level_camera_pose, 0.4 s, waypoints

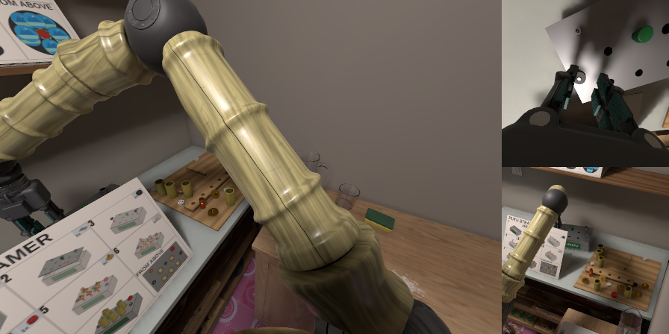R -558 429 324, 0 100 -1, 82 0 57, 35. Base. Camera 571, 0 56 83, 100 0 0
R361607331500600499582500557035 B500500500

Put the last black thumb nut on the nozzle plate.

R385606364501600508594497535035
